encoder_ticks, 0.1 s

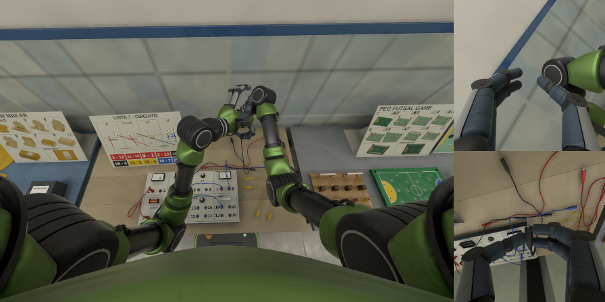R joints -9 22 89 41 -105 123, 548 -71 197, -19 -1 -98, -10 -99 3, 6, tips 0 -12 128, 12 12 131, -12 11 130. L joints -27 2 137 23 -81 17, 530 -67 485, 85 -52 11, -18 -47 -87, 23, tips 0 21 146, 12 -20 147, -12 -19 147. Torso joints 716. Base. Head 0 62. Camera 96 0 904, 47 0 -88, 0 -100 0
1942,2301,3066,2515,848,3447,6,0,-12,128,12,12,131,-12,11,130,1741,2076,3608,2306,1126,2242,23,0,21,146,12,-20,147,-12,-19,147,716,0,0,2048,2048,2753

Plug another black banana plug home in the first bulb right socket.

1979,2291,3094,2438,871,3532,0,0,-8,126,12,9,129,-12,7,128,1695,1947,3609,2275,1241,2361,23,0,21,146,12,-20,147,-12,-20,146,716,0,0,2048,2047,2753
